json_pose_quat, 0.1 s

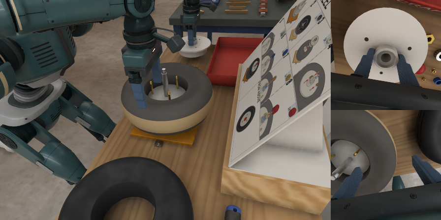R 479 -122 200, 0 -1 -100, 0 -100 1, 97. L 464 404 88, 0 0 -100, -1 -100 0, 44. Base. Camera 685 -541 529, -29 70 -65, 95 30 -10
{"right": {"position": [0.479, -0.122, 0.200], "rotation": [0.005, 1.000, 0.000, 0.002], "gripper": 0.097}, "left": {"position": [0.464, 0.404, 0.088], "rotation": [0.002, 1.000, -0.004, -0.001], "gripper": 0.044}, "base": [0.000, 0.000, 0.000]}

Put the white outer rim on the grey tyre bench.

{"right": {"position": [0.480, -0.114, 0.192], "rotation": [0.003, 1.000, 0.001, 0.004]}, "left": {"position": [0.464, 0.403, 0.062], "rotation": [0.001, 1.000, -0.004, 0.000], "gripper": 0.034}}
